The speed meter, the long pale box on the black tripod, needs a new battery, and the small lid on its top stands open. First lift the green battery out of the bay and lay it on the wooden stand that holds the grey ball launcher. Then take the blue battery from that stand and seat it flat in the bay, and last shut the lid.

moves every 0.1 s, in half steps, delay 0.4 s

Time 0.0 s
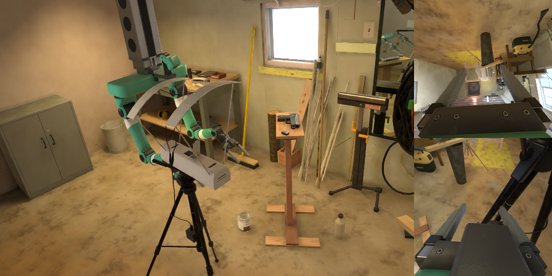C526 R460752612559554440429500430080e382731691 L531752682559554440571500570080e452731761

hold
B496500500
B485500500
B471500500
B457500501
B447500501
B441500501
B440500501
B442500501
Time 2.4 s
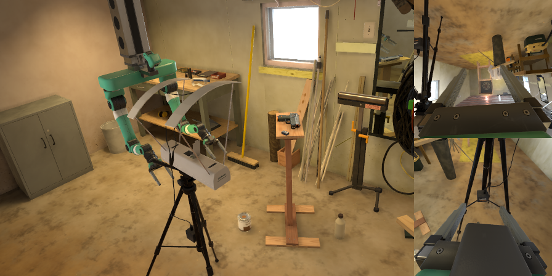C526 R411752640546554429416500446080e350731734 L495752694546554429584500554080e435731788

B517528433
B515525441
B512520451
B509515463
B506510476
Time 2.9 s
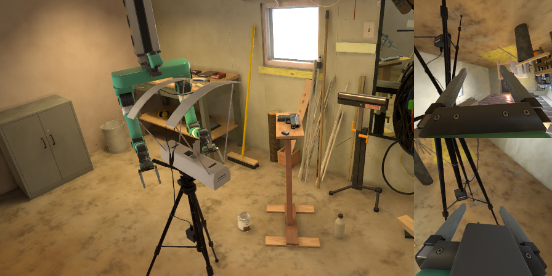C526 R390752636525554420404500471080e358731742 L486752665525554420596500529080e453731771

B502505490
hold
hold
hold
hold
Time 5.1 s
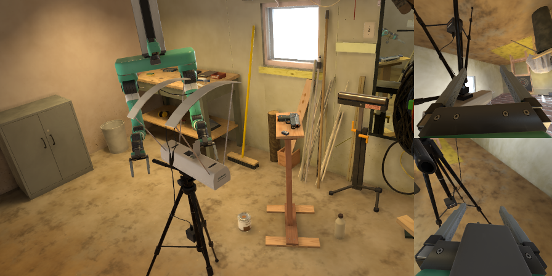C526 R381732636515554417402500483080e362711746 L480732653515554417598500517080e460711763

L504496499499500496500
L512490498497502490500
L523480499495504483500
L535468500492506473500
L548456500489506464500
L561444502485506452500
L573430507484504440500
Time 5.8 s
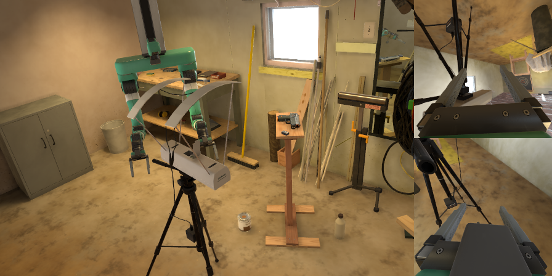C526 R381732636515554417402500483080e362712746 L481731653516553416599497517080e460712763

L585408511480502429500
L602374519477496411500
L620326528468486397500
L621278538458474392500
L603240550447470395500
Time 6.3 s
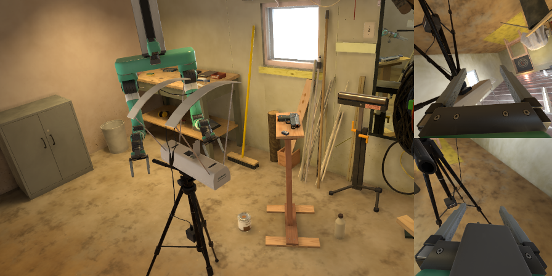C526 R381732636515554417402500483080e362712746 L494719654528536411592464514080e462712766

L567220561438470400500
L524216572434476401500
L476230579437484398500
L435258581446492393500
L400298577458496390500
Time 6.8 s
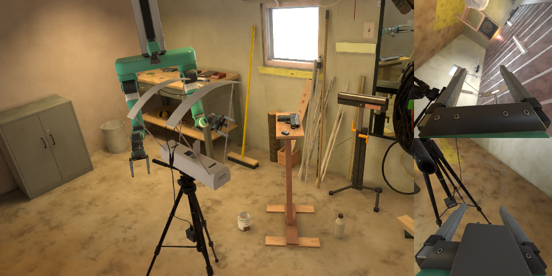C526 R381732636515554417402500483080e362712746 L519668663548470417531418548080e466711764

L374350560471498385500
L361406539485498385500
L366462514502498384500
L387510493518496390500
L419552475533492396500
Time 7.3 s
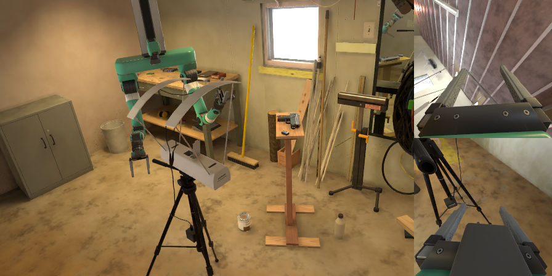C526 R381732636515554417402500483080e362712746 L508620678509420441472441576080e477705755

L458582465544486405500
L496602461551480415500
L534608467557476426500
L562608479558472438500
L582602494559468448500
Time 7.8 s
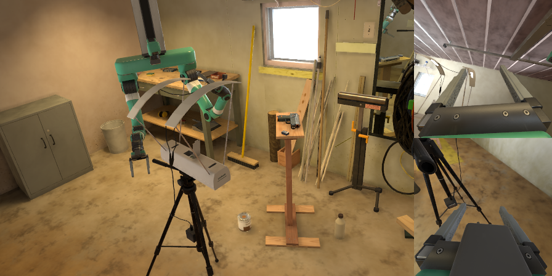C526 R381732636515554417402500483080e362712746 L483617679448445435433478571080e491696749

L592592507557466460500
L593578517553466467500
L589564525547468475500
L580550530540472481500
L568538531531476486500
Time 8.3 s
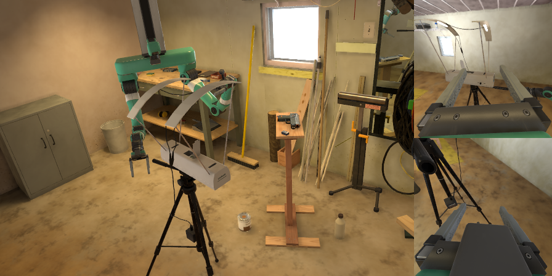C526 R381732636515554417402500483080e362712746 L493641674451507413413492549080e502687749

L553528528524480490500
L536520520517486493500
L521510512511492496500
hold
hold
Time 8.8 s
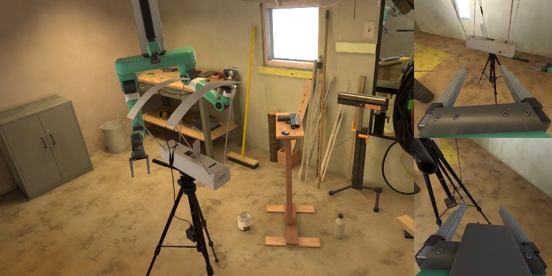C526 R381732636515554417402500483080e362712746 L512654679475542413404496526080e508681750

hold
hold
B500503495
B501511486
B502520473
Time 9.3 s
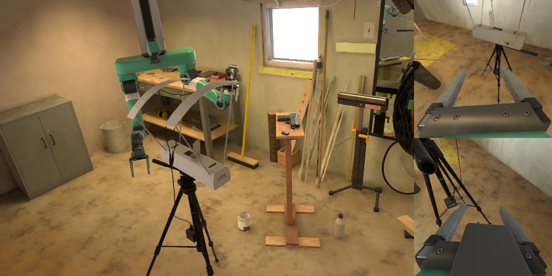C526 R381732636515554417402500483080e362712746 L515655682480548415402496521080e509679750

B503529460
B504537449
B505544441
B506550433
B507554427
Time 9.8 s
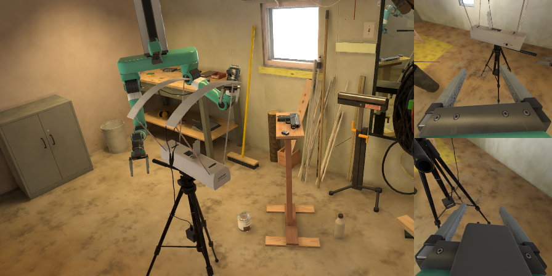C526 R378732639509554416401500490080e367712750 L515655674474548416404496528080e514679743

B508556424
B509557422
B508556423
B508554426
B507551431
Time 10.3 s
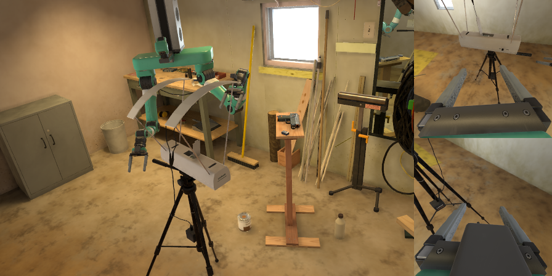C526 R371732650488554417401500515080e388712760 L513655650453548426414496551080e529679717

B506546437
B505539445
B504532456
B502524467
B501515479
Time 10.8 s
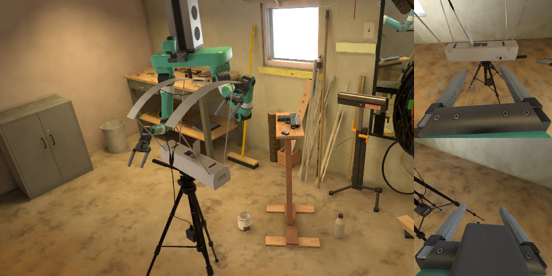C526 R367732663466554423409500541080e412712765 L503655626435548441431496572080e536679686

hold
hold
hold
hold
hold
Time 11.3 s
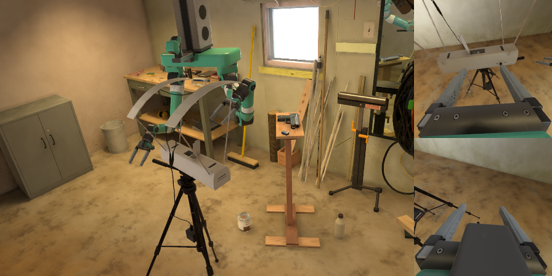C526 R366732668458554427414500550080e422712765 L497655617429548448439496579080e537679673

L485506486501500497460
L469514468503498497460
L447524445506498494460
L435530430508496491461
L426532422509496489500
L425534419509494489500
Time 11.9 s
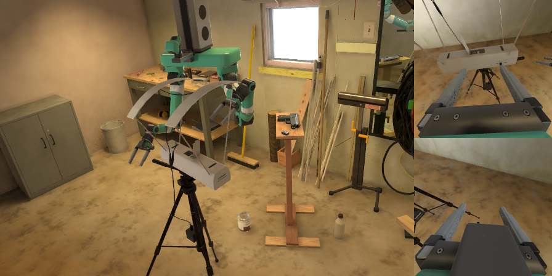C526 R366732668458554427414500550080e422712765 L496656616430548448439496579080e534679672

L425536419510494491500
L425538421512492492500
L426542424517490495500
L433546431525490499500
L449544449526488502500
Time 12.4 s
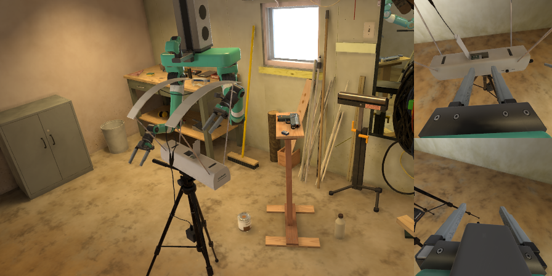C526 R366732668458554427414500550080e422712765 L479664598435558450436495577039e521673667

L467538466525488505500
L480528481519490507500
L488518489512492505500
L494510494508496504500
hold
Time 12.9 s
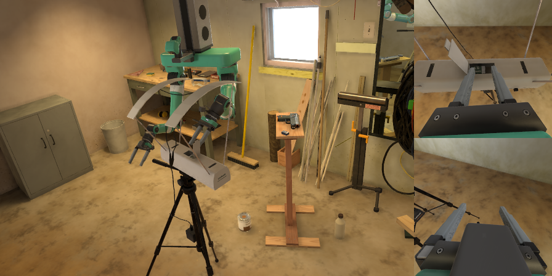C526 R366732668458554427414500550080e422712765 L466673585439566457432483571039e511660663

L499502496503498501500
hold
hold
hold
hold
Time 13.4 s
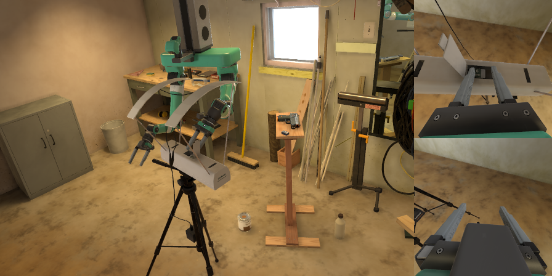C526 R366732668458554427414500550080e422712765 L464676582438567460430475567039e511657662

L501502497
L502506493497498499500
L501508489
L500510492497498499500
L500510494
L499512498
L500512500
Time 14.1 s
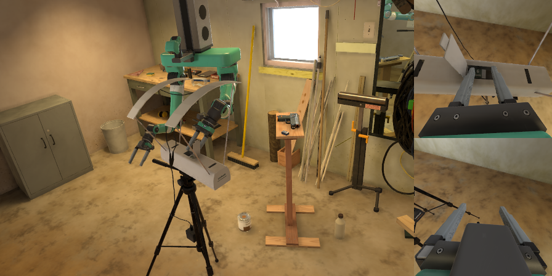C526 R366732668458554427414500550080e422712765 L464677582439567459429476566039e510657662

L500512500
L500500500
hold
hold
hold
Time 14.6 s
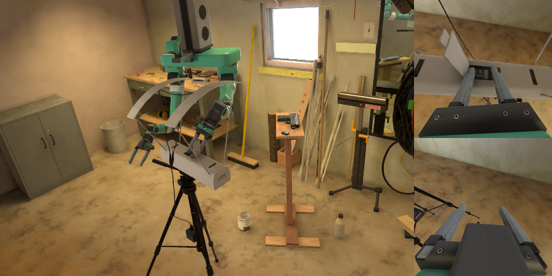C526 R366732668458554427414500550080e422712765 L464679581439567458428477566039e510658663

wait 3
L499500504
L496500508501498502500
L493500511
L491500511
L491500511
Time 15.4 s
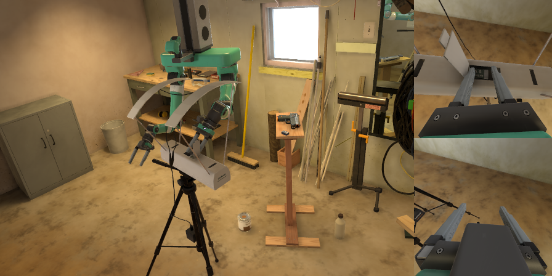C526 R366732668458554427414500550080e422712765 L464679581439567458428477566039e510657662

L490502509
L494502506
L497502503499502498500
L502500499491506492500
L505500496483510486500
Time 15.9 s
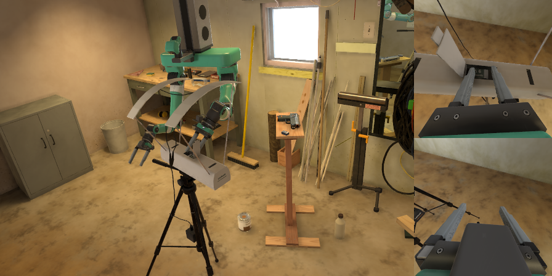C526 R366732668458554427414500550080e422712765 L462679583439567457428476565039e509661664

L506500492478514482500
L501502489478514482513
L499504490484510488500
L496504495492504494500
L497502499497502497500
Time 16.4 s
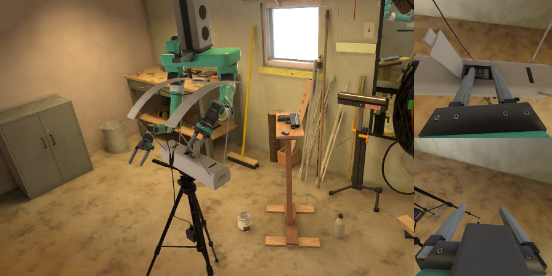C526 R366732668458554427414500550080e422712765 L462679583441567455430484569039e508662664

hold
L500500500
hold
hold
hold
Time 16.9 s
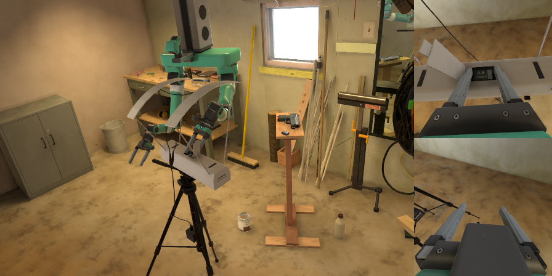C526 R366732668458554427414500550080e422712765 L462679582443567452433496574052e507662664

hold
L500506500
L499512498
L499518498
L499516498
L500512500
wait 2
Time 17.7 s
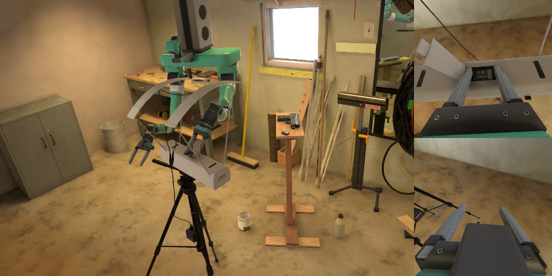C526 R366732668458554427414500550080e422712765 L462681581444568452433496574052e507663665

L500500500500500500487
hold
hold
hold
L500496500
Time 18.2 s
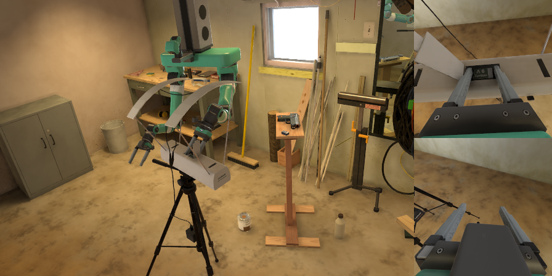C526 R366732668458554427414500550080e422712765 L462683581444567452433496574052e508664665

L499482498
L501464497
L507450502
L514444512499500503500
L533444534495500506500
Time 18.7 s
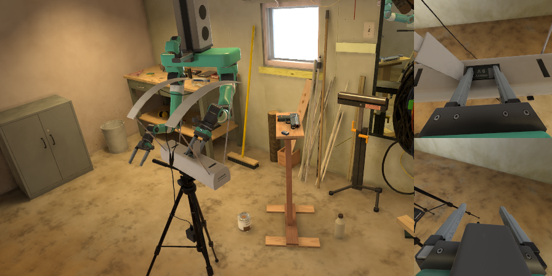C526 R366732668458554427414500550080e422712765 L462682581444567452433496574047e507663665

L554446552494500508500
L569454569494500508500
L575460575495500506500
L576468577495500506500
L575474575497500505500
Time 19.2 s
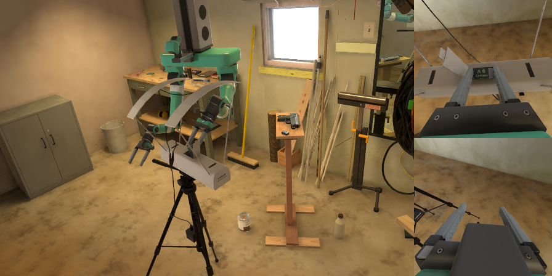C526 R366732668458554427414500550080e422712765 L467670586442565450433496574047e511664664

L564482564497502505500
L546488548
L525494528
hold
L503500503500500500500
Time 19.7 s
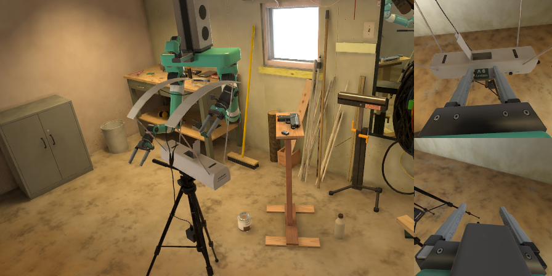C526 R366732668458554427414500550080e422712765 L484662602440560447432496574047e522674668

hold
hold
hold
B499499506
B496497515
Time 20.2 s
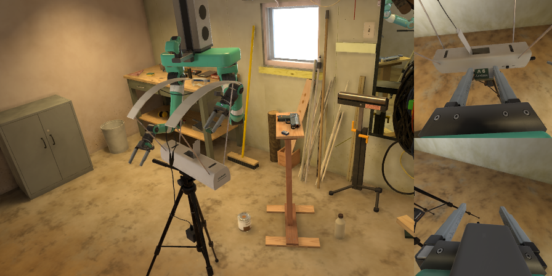C526 R366732668458554427414500550080e422712765 L487661606439559448433496574047e524675669

B493495526
L500500500 B491494537
B489492547
B487490556
B485488563
B484487570
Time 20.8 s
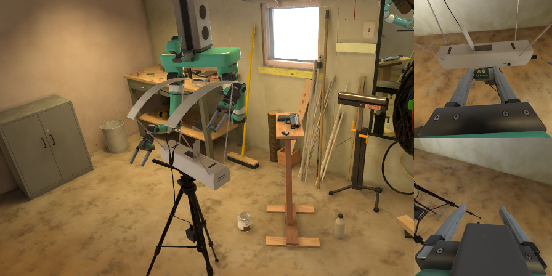C526 R371732665462554425411500546080e421712764 L496661609442559444429496570047e531675675

B483487575
B482486578
B482485580
B482485580
B482486579
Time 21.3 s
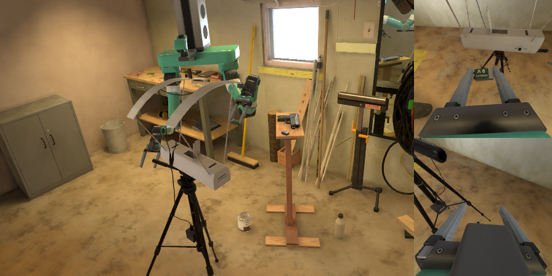C526 R393732653480554418403500524080e420712760 L528661627456559433415496552047e548675700

B482486576
B483487572
B484488567
B486489560
B488491551
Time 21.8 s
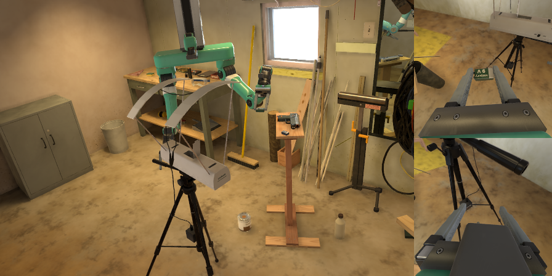C526 R426732645504554416400500495080e420712756 L562661659478559423403496525047e560675736

B490493542
B493494532
B495496522
B498498511
B502499505
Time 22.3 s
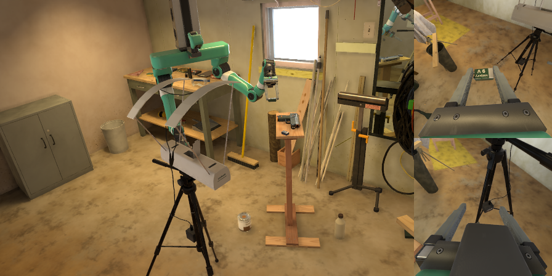C526 R452732646523554419404500473080e421712753 L581661691496559420400496503047e561675763

B508499509
B516497519
B524496529
B532495538
B538494547
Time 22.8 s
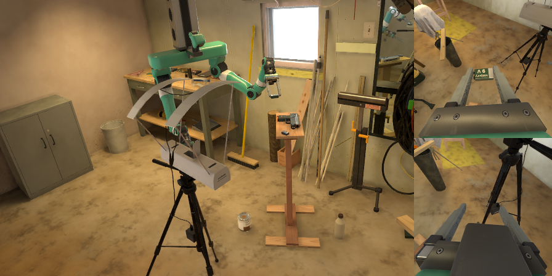C526 R459732646528554421406500467080e422712750 L585661698500559420400496497047e562675767

B545493554
B550492561
B555492567
B560491572
B564491576
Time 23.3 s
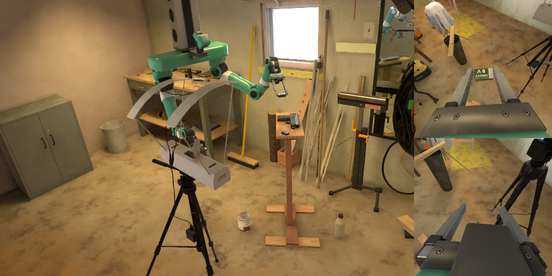C526 R481732632538554425411500454080e432712727 L600661700511559420401496483047e568675765

B566491580
B567492582
B568492583
B568491582
B567491581
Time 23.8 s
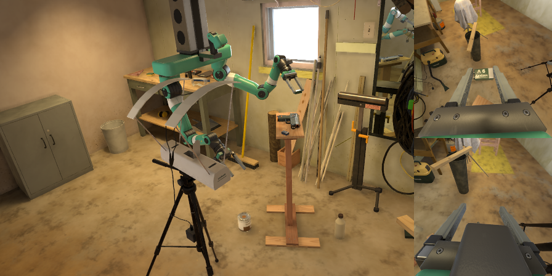C526 R531732612557554438426500433080e459712691 L627661709532559426409496458047e579675764

B565491578
B562492575
B559492571
B554492566
B549493559
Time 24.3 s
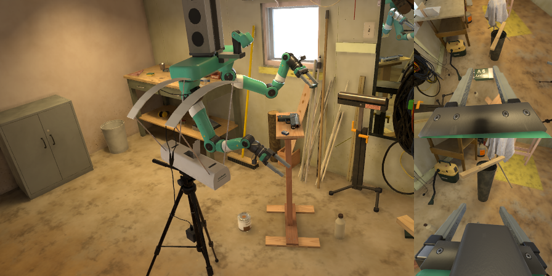C526 R592732606573554458450500414080e500712660 L654661728553559439426496433047e593675766

B542494551
B536494544
B529495536
B522496527
B514497517
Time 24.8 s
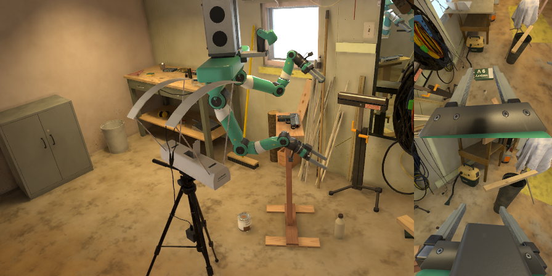C526 R641732616581554477472500404080e537712646 L672661749566559454445496417047e602675770

B506498508
B502497505
B501491511
B502482521
B504472532
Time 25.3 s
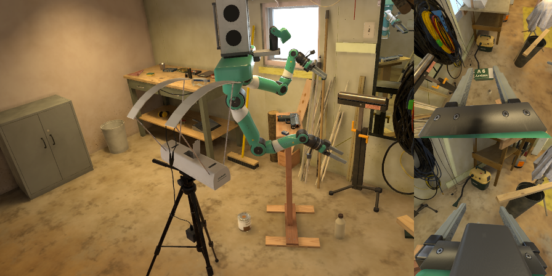C526 R661732623583554486483500401080e551712642 L677661759570559461454496411047e605675772

B506464541
B508458550
B510452557
B511446564
B512441570
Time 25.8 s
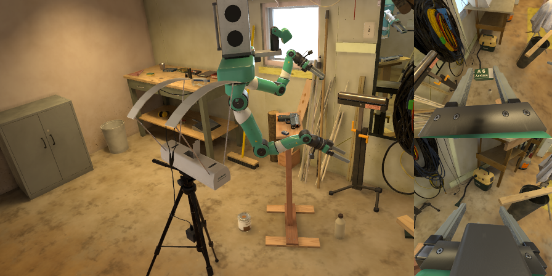C526 R667732624584554493492500400080e556712633 L671661761574559468462496407047e598675767

B512437575
B513434578
B514433581
B515432582
B514432582
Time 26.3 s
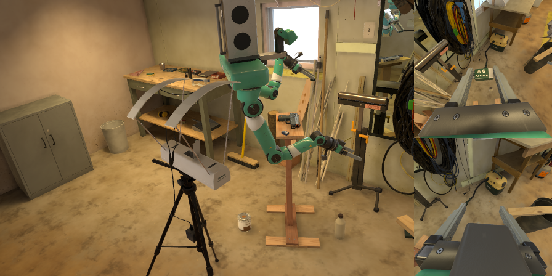C526 R683732628583554514516500401080e573712610 L653661762579559486486496401047e581675751

B514433580
B513435577
B513438574
B511442569
B510447563
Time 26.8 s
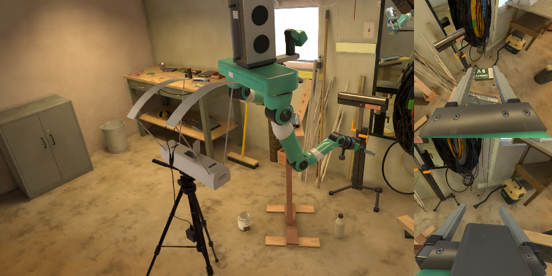C526 R699732637576554536542500409080e601712588 L634661758580559508513496401047e567675725

B509453555
B507460548
B506467539
B504475530
B503483520
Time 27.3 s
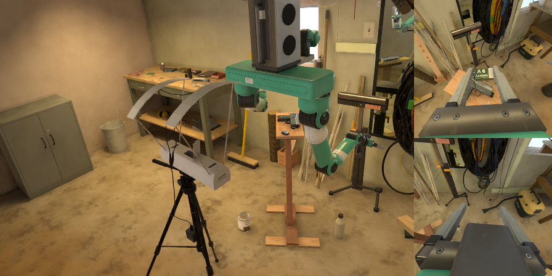C526 R712732651564554555566500425080e628712577 L617661749575559530540496408047e561675701

B501492511
hold
hold
hold
hold
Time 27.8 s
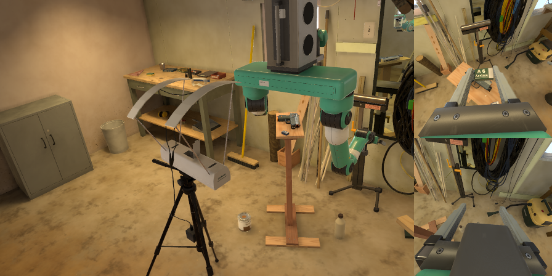C526 R716732656558554561573500432080e640712575 L611661745571559537549496413047e561675692

L499504498
L490520486500498500500
L479542473500496500500
L466568456502492499500
L458586446503492501500
L454598439501490502500
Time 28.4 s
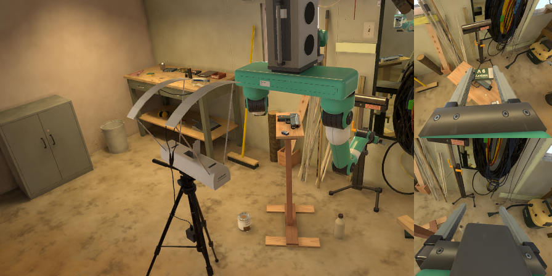C526 R716732657558554561573500432080e639712575 L611662745571559538549496413047e560676691

L451600438501490502500
L451600436501490502500
L451600436501490502500
L451600438501490502500
L451600438501490502500
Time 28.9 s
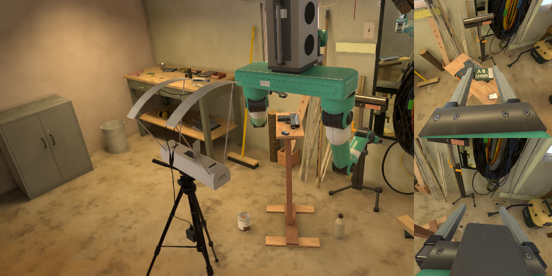C526 R716732657557554561573500432080e640712575 L602679734568559543555498416047e555696676

L453594441500490500500
L458584446500492500500
L469564459501494502500
L479544471501496502500
L487526485
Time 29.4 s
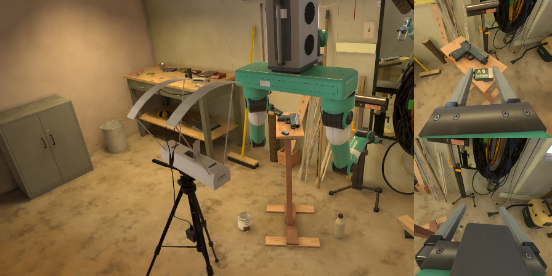C526 R716732657557554561573500432080e640712575 L591702719564559549561499421047e550712649

L491514492500498500500
L497506497
hold
hold
hold
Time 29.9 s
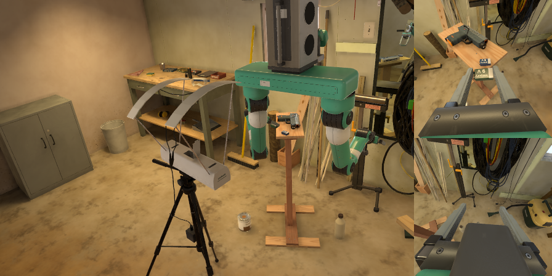C526 R716732657557554561573500432080e640712575 L585714712562559552564500424047e549715634

L512504519
L523510541499500503500
L538516570
L546520588497500503500
L553522599497500503500
